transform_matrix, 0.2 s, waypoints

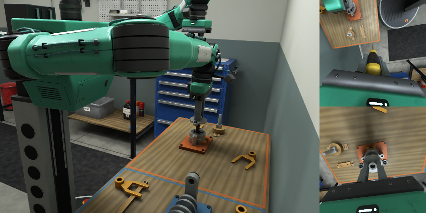R 533 4 110, 0 0 -100, -14 -99 0, 23. L 469 214 304, 0 1 -100, -89 46 0, 29. Base. Camera 616 -777 398, -26 91 -32, 96 29 4
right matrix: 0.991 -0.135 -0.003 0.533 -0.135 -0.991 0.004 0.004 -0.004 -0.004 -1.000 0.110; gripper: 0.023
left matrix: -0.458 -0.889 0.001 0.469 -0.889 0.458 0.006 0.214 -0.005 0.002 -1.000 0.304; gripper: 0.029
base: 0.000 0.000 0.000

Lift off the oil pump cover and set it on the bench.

right matrix: 0.991 -0.135 -0.006 0.520 -0.135 -0.991 -0.004 0.006 -0.006 0.005 -1.000 0.131; gripper: 0.000
left matrix: -0.458 -0.889 0.001 0.469 -0.889 0.458 0.005 0.214 -0.005 0.002 -1.000 0.304; gripper: 0.000
